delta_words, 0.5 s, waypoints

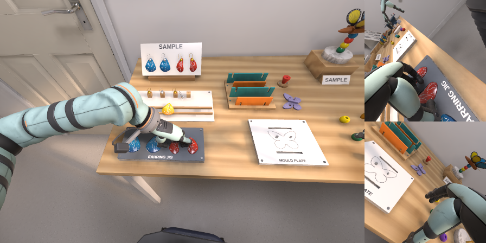R 410 333 138, 0 100 0, 15 0 99, 81, tips 13 -10 103, 18 89 104, 3 90 105. L -42 406 202, 0 100 0, -100 0 1, 22, tips 13 -16 90, 13 -65 91, 6 -36 62. Base. Head 9 38. Camera 425, -4 81 59, 100 4 0

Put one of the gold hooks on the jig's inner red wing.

R right 0 tipaway 0 L left 34 up 32 away 77 tipaway 0 close 1t500500500i500503500m500500501 B500500500 E500500
